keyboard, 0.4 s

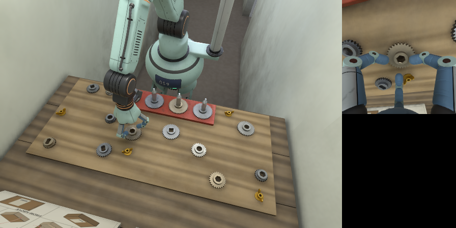R -138 681 427, -1 100 0, 59 0 -81, 46, tips 0 -31 132, 27 15 132, -27 15 132. Base. Camera 730, 3 81 59, 100 -3 0

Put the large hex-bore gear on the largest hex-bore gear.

> d3 f22 s2 x8 thumb 0 3 0 index -4 -2 0 middle 4 -2 0
